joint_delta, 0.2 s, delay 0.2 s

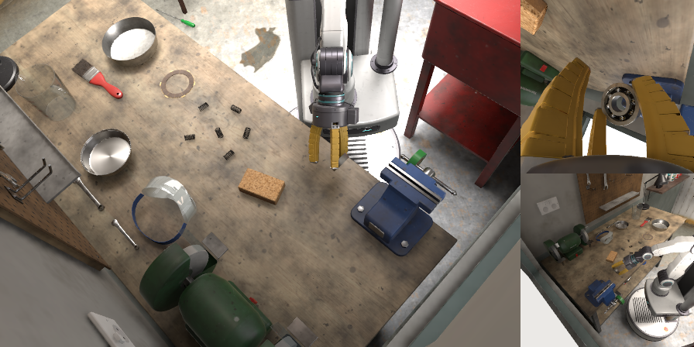R joints 5 -16 131 19 -45, 428 -31 83, 73 -6 -68, -42 75 -51, 59. Torso joints 298. Camera 958 -56 1129, -43 -13 -89, -1 99 -14

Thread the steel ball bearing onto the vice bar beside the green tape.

R411463559481716484
